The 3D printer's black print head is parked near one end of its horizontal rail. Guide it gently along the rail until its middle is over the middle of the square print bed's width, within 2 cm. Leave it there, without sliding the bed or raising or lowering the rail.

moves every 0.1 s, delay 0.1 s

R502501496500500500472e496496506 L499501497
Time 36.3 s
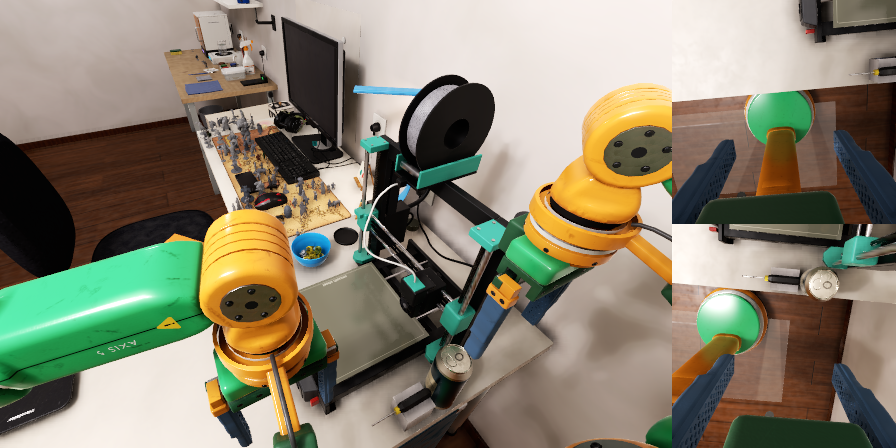C541 R547581297501600499589500545080e587534266 L486595281500600500589500546080e441543260

R500507496e496496506
R496518495501500500460
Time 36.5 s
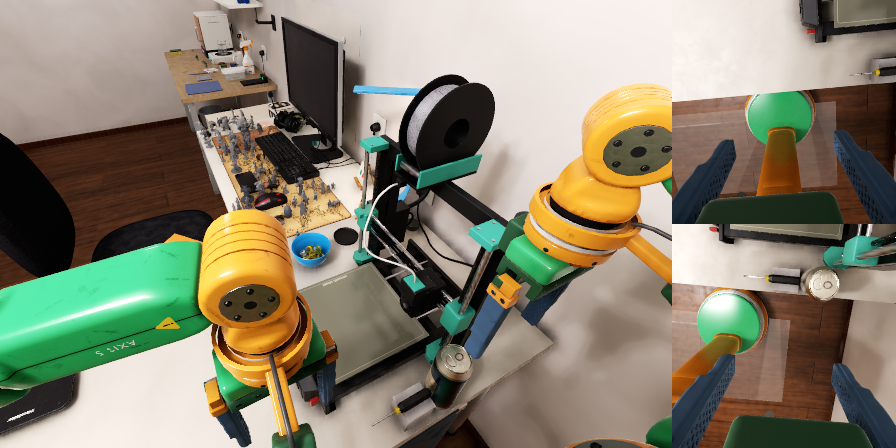C541 R547581297501600499589500545068e587534265 L486595281500600500589500546080e440543260

R493530501503500499467
R492538511507499498461
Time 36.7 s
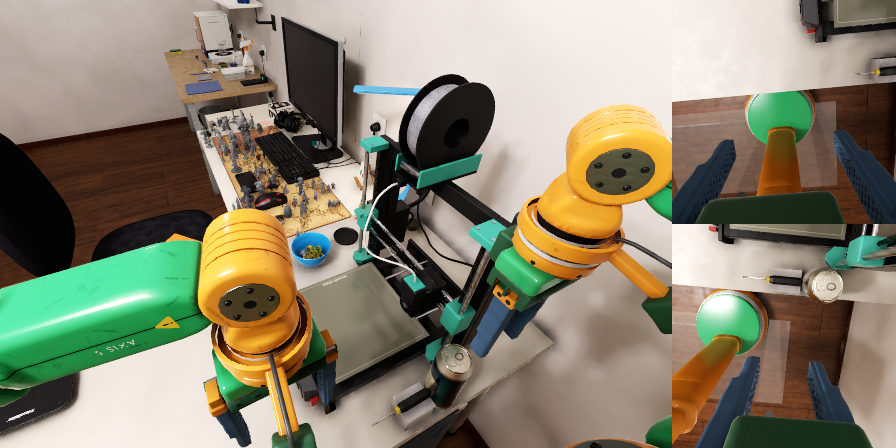C541 R545586297501600500589499545029e587534266 L486595281500600500589500546080e441543260

R493542522511498498500
R496542532516497497500e493515526
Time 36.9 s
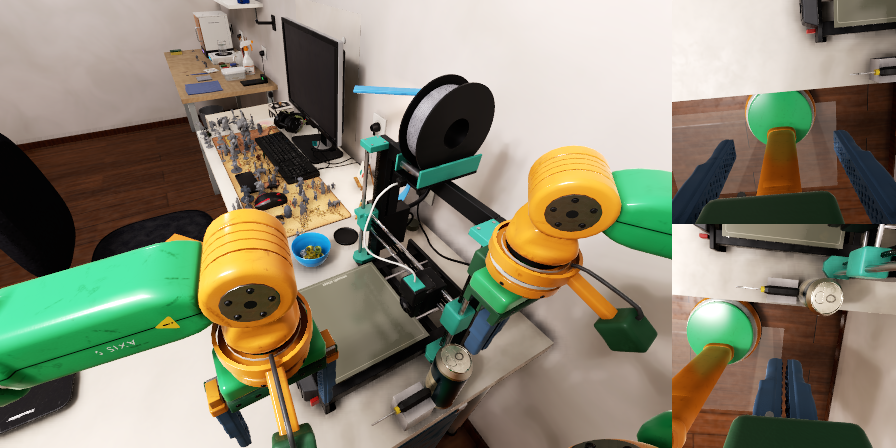C541 R543595301503600506589495546000e587536269 L486595281500600500589500546080e441543260

R500538537518498497500e493517524
R502533537519498497500e494518521
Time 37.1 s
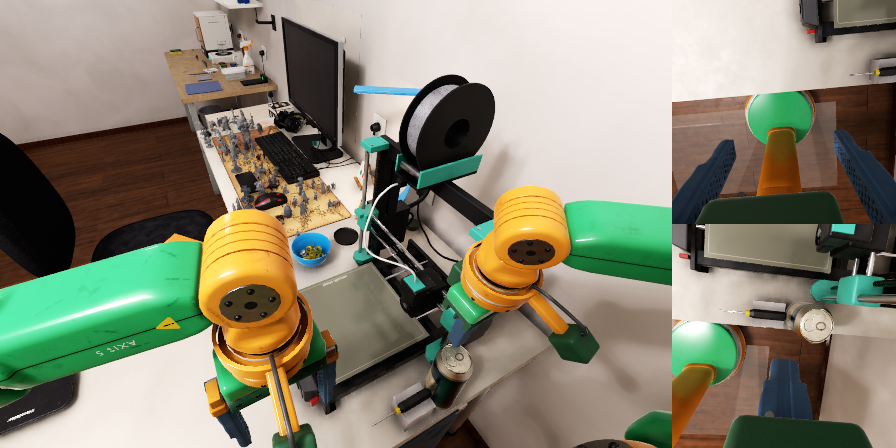C541 R542604309506598517587487547000e586539273 L486595281500600500589500546080e441543260

R505530538519498497500e491514520
R506530539519498497500
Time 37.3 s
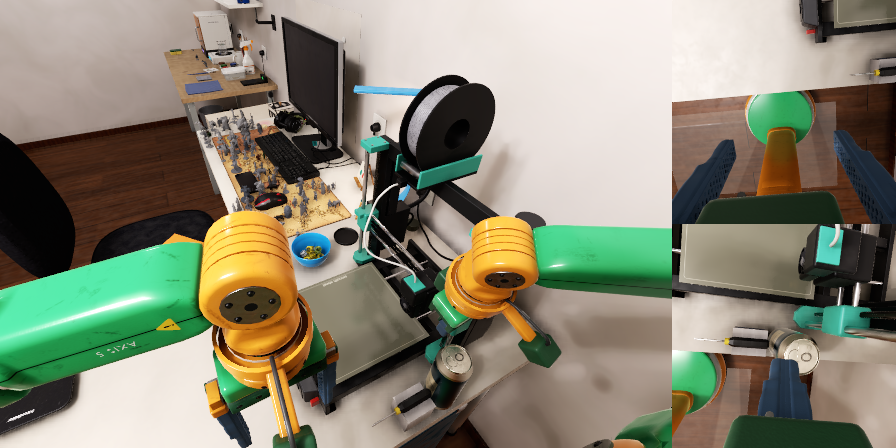C541 R541611317508595529586479546000e584542277 L486595281500600500589500546080e441543260

R506530537518497497500
R504528530515497498500
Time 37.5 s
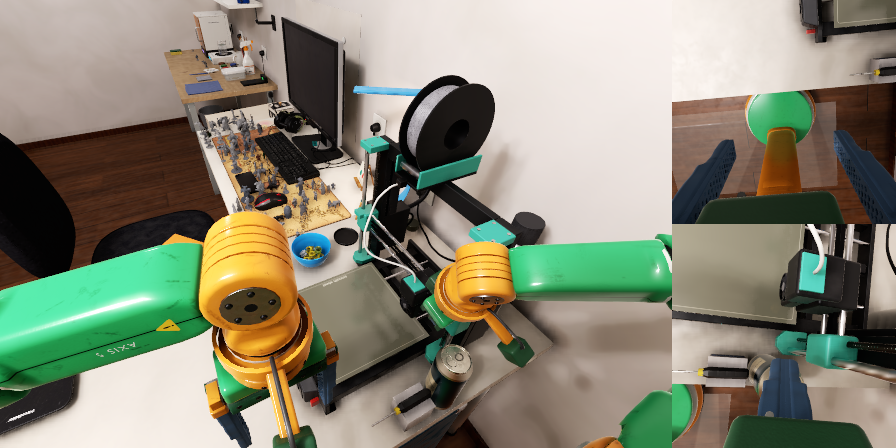C541 R542618326510591540585471544000e582544281 L486595281500600500589500546080e441543260

R502524523511497499500
R502520516507498500500
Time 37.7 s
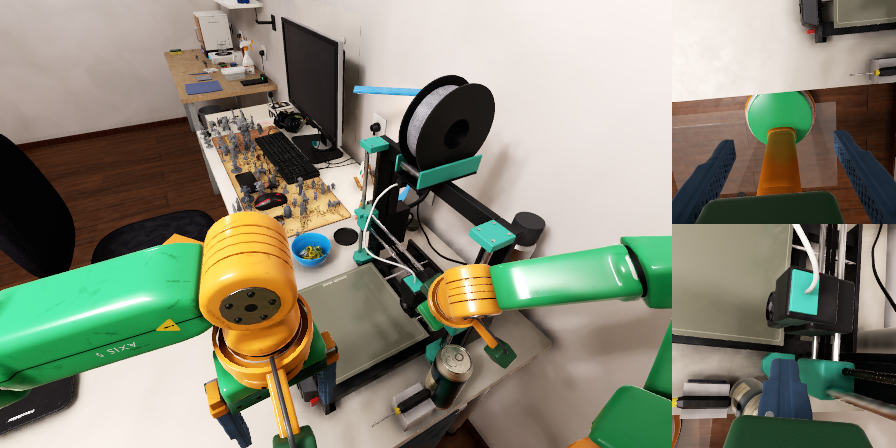C541 R543624333510587549584466543000e579545285 L486595281500600500589500546080e441543260

R502513509504499500500
R502505502
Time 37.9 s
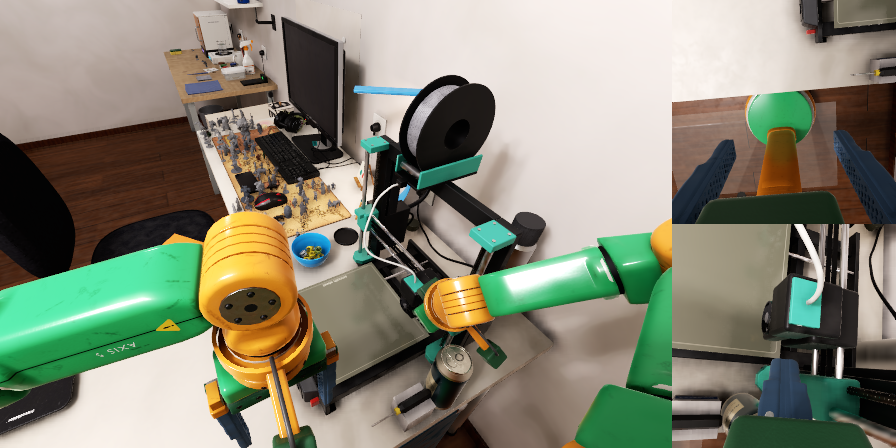C541 R543628336510585552583464543000e577545288 L486595281500600500589500546080e441543260

hold
R502499498501500500500
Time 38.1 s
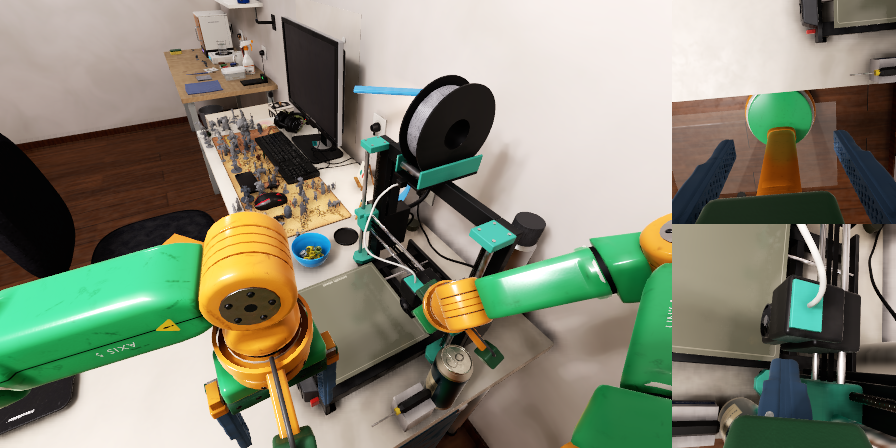C541 R543629337510584553583464542000e575546289 L486595281500600500589500546080e441543260

R502499498
hold
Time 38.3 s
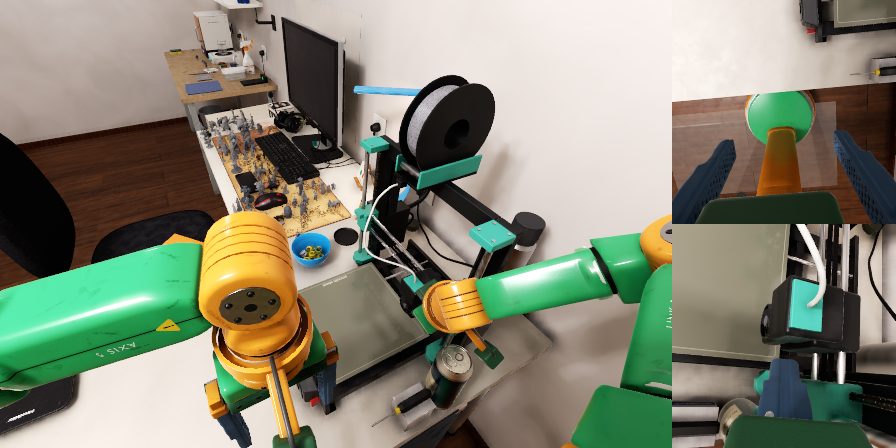C541 R543628337510584553583464542000e575546289 L486595281500600500589500546080e441543260

R501499499
R500499502
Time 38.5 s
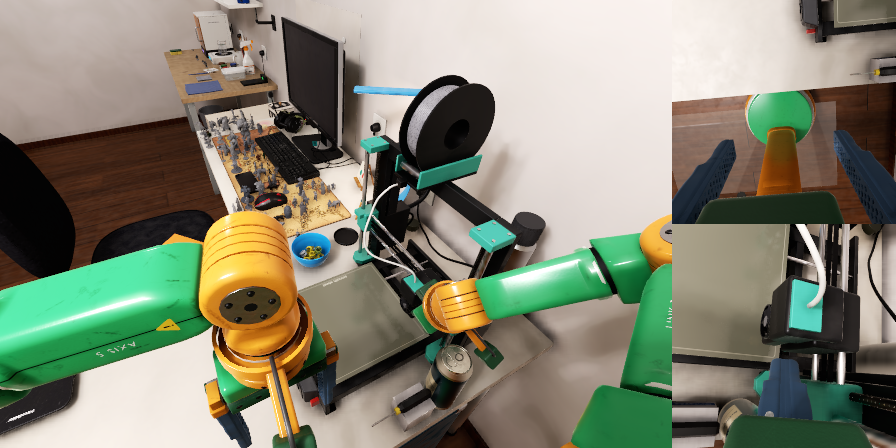C541 R543628337510584553583464542000e575546289 L486595281500600500589500546080e441543260

R498499506
R497500508
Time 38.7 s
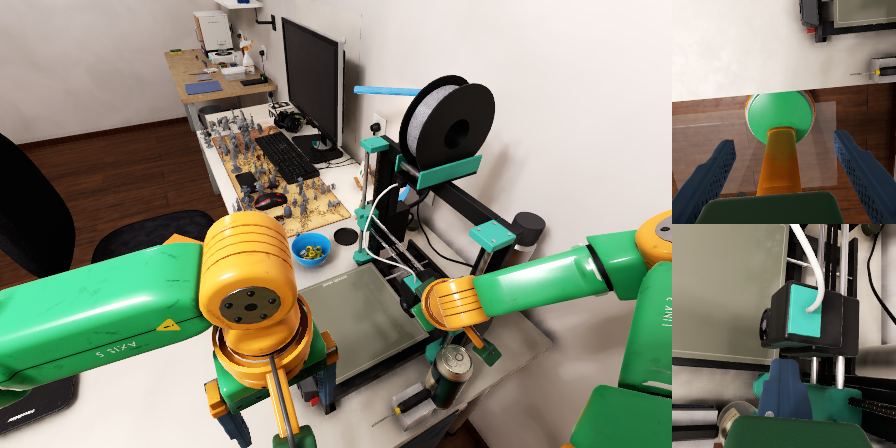C541 R542628338510584554583463542000e575545290 L486595281500600500589500546080e441543260

R496500509
R496499509
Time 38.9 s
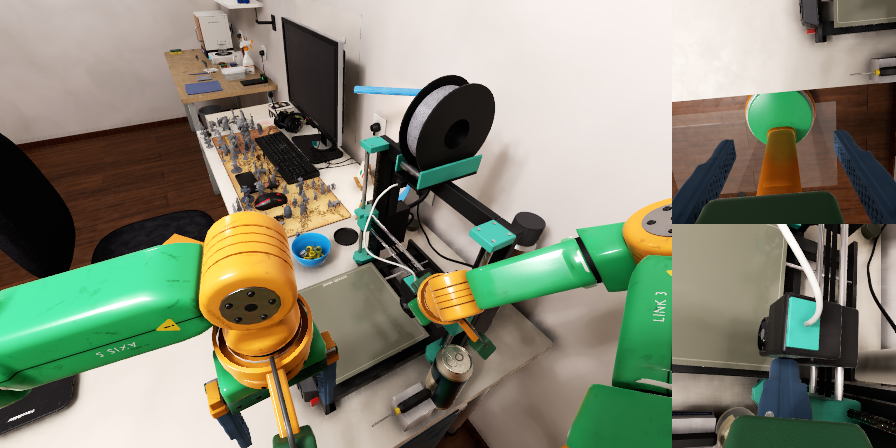C541 R541629341510584553583463542000e573545291 L486595281500600500589500546080e441543260

R494499510
R494500510
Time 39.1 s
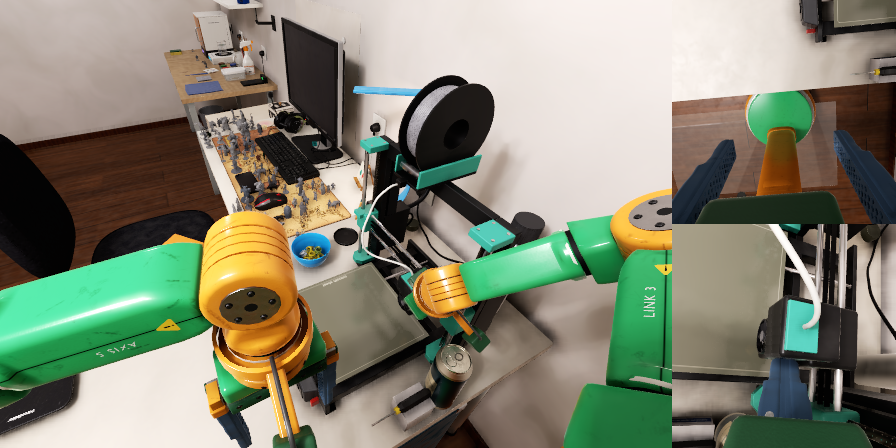C541 R541628343510584553583463542000e571544293 L486595281500600500589500546080e441543260

R494500510
R494500509e479496511
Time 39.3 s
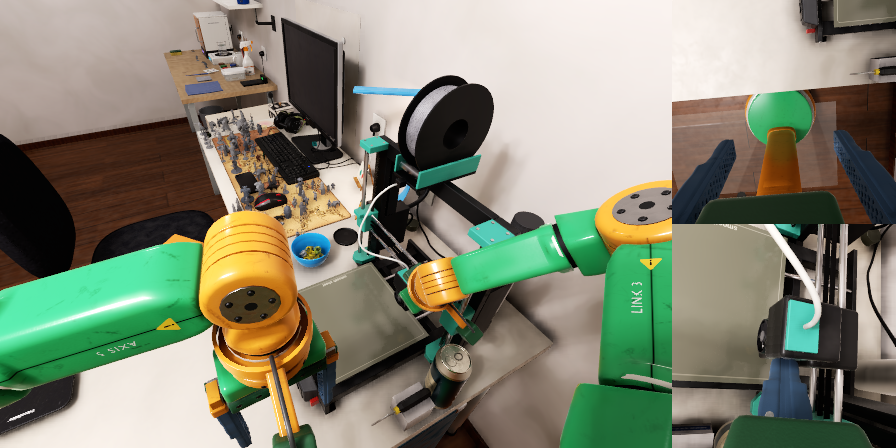C541 R539628346510584553583463542000e568543295 L486595281500600500589500546080e440543260

R494499509e477495511
R494499510e478496510
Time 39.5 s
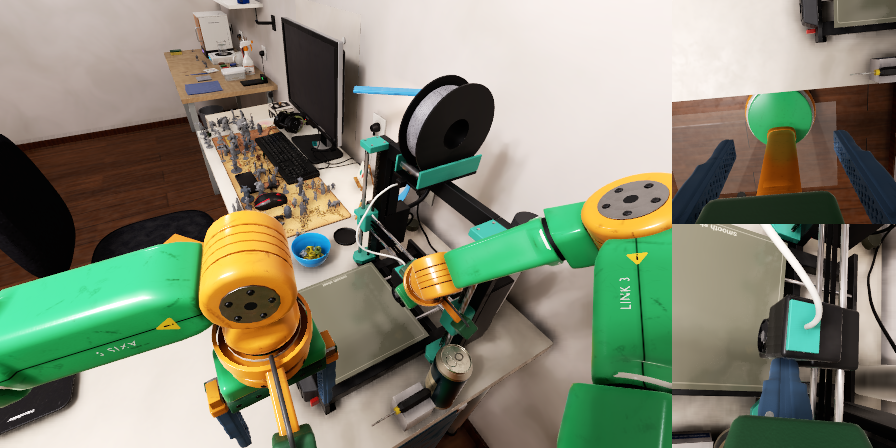C541 R538628348510584553583463542000e565542296 L486595281500600500589500546080e440543260

R494500509e480498509
R494500509
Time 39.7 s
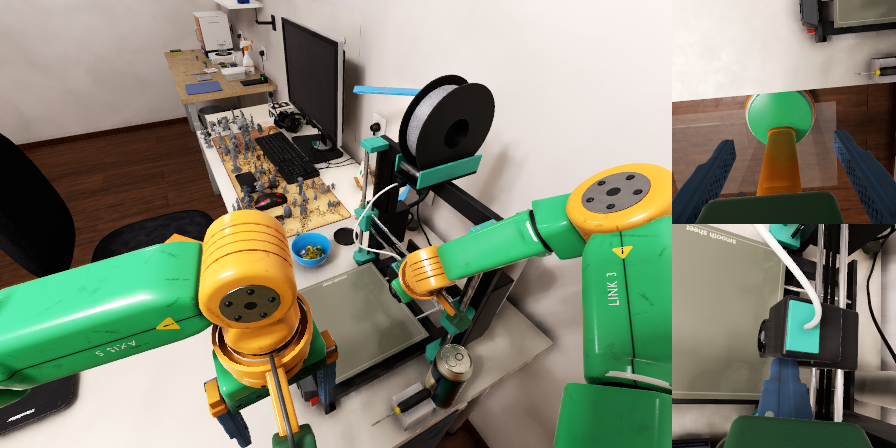C541 R536628351510584553583463542000e562541298 L486595281500600500589500546080e441543260

R495500509500500500500
R495500509
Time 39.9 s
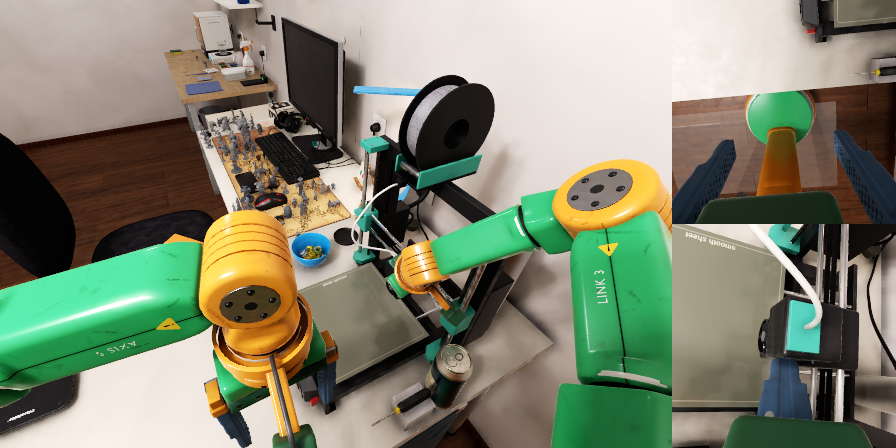C541 R535628354510584553583463542000e560541299 L486595281500600500589500546080e441543260

R495500508
R494500508
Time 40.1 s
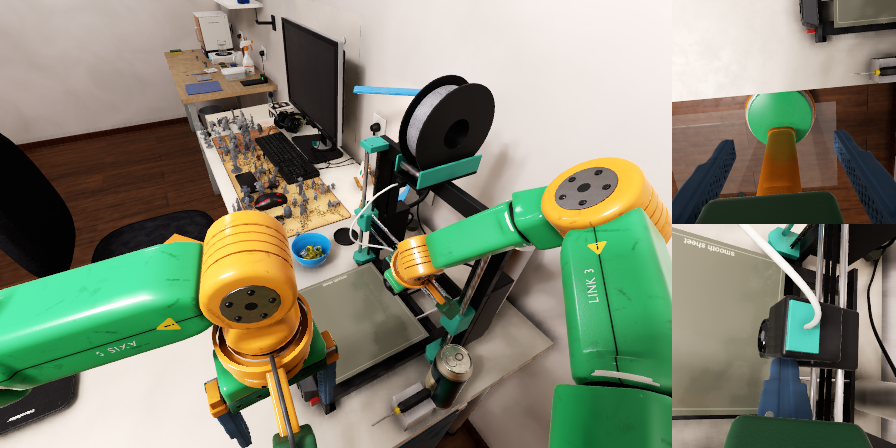C541 R534628356510584553583463542000e558541300 L486595281500600500589500546080e441543260

R495500507
R496501505
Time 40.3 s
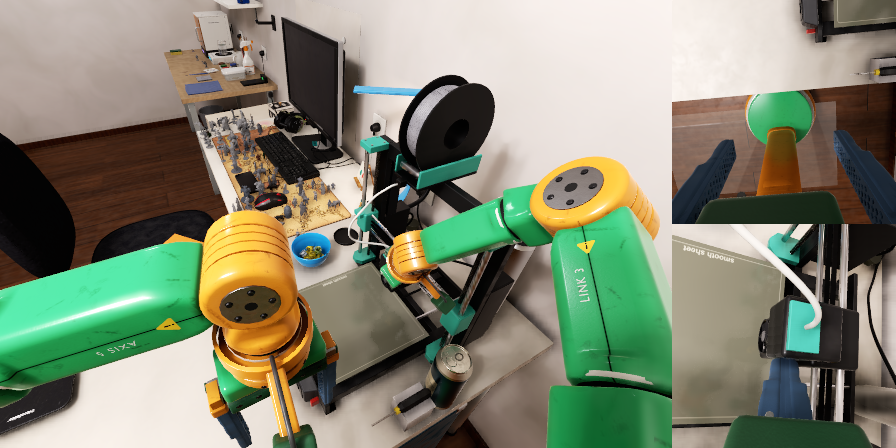C541 R533628358510584553583463542000e555541300 L486595281500600500589500546080e441543260

R497500503e484503505
R498500501e484503505
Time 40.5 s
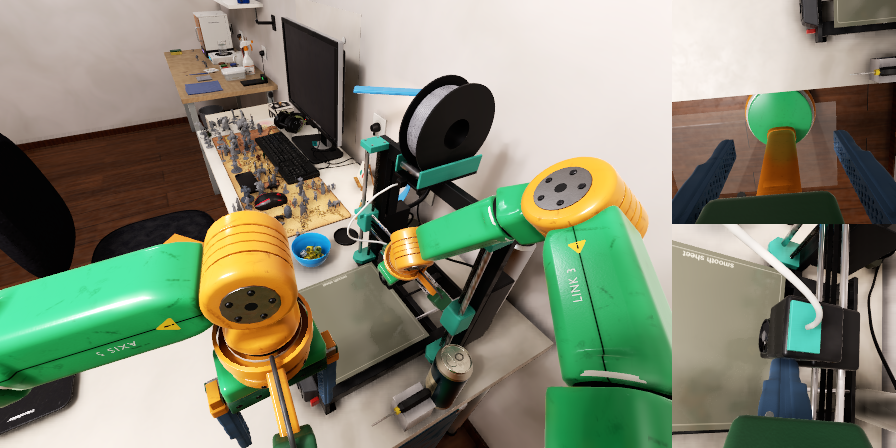C541 R532628360510584553583463542000e554541301 L486595281500600500589500546080e441543260

R499500500e485502504
hold
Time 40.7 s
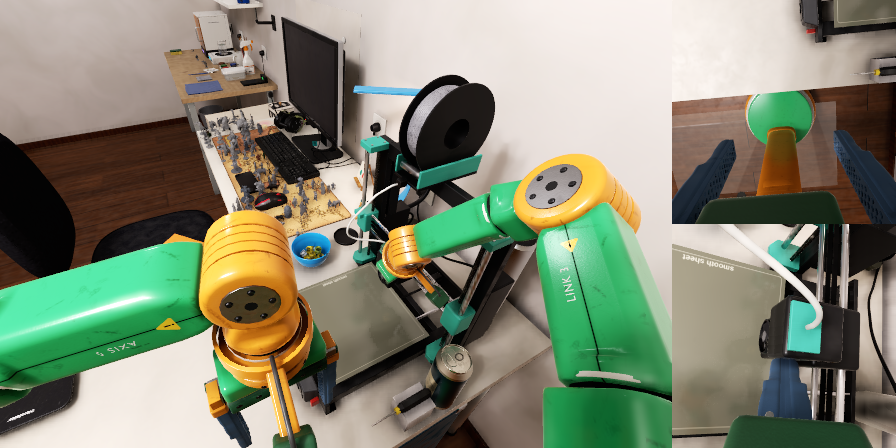C541 R531628361510584553583463542000e552541301 L486595281500600500589500546080e441543260

R500500497
R500500497500500500500
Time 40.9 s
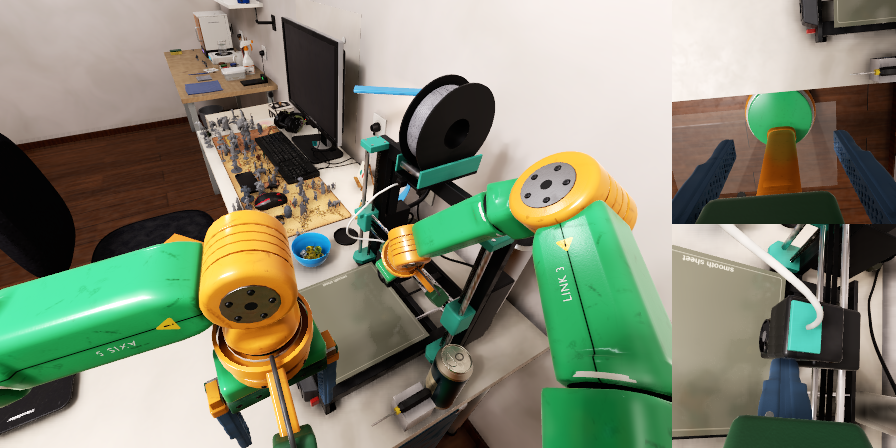C541 R531628361510584553583463542000e551540301 L486595281500600500589500546080e441543260

hold
hold
